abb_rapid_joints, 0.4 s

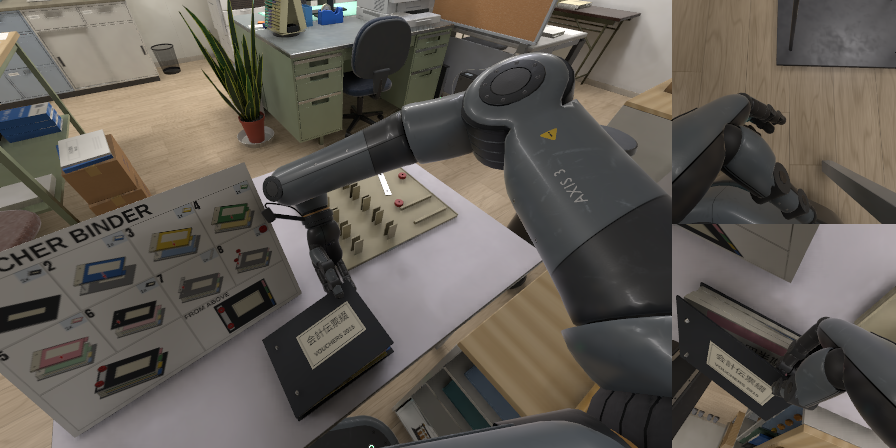R joints 101 30 -109 88 143 -92 47, 365 -48 804, -96 -26 -9, 10 -5 -99, 0, tips 17 40 123, 24 54 124, 6 52 125, -13 50 120. L joints -50 21 -19 49 -135 -18 -58, -86 325 323, 69 -11 -72, 56 -54 62, 96, tips 17 13 122, 29 -106 123, 6 -107 125, -18 -107 121. Torso joints 510. Base. Head -8 48. Camera 128 -11 1263, 66 -9 -74, -14 -99 0
T_ROB_R: MoveAbsJ [101.0,30.1,-109.2,88.5,143.1,-92.3,46.7], vmax, fine, tool0;
T_ROB_R: g_MoveTo 0.0;
T_ROB_R: Set_thumb [16.5,39.6,123.4];
T_ROB_R: Set_index [24.1,54.2,124.1];
T_ROB_R: Set_middle [5.6,52.0,124.9];
T_ROB_R: Set_ring [-12.8,49.8,120.0];
T_ROB_L: MoveAbsJ [-50.1,20.8,-19.3,49.0,-135.4,-17.9,-58.2], vmax, fine, tool0;
T_ROB_L: g_MoveTo 96.0;
T_ROB_L: Set_thumb [16.9,12.7,121.9];
T_ROB_L: Set_index [29.1,-106.0,123.5];
T_ROB_L: Set_middle [5.6,-106.9,124.6];
T_ROB_L: Set_ring [-18.0,-107.0,121.0];
Set_torso [510.2];
Set_base [0.0,0.0,0.0];
Set_head [-8.0,47.9];

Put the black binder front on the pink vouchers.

T_ROB_R: MoveAbsJ [100.9,30.0,-109.2,88.4,142.9,-92.0,46.7], vmax, fine, tool0;
T_ROB_R: Set_thumb [19.9,65.1,111.9];
T_ROB_R: Set_index [23.2,40.4,118.1];
T_ROB_R: Set_middle [5.6,46.9,122.9];
T_ROB_R: Set_ring [-12.8,48.3,119.0];
T_ROB_L: Set_thumb [16.8,12.6,122.0];
T_ROB_L: Set_index [29.1,-105.9,123.5];
Set_head [-7.9,47.9];
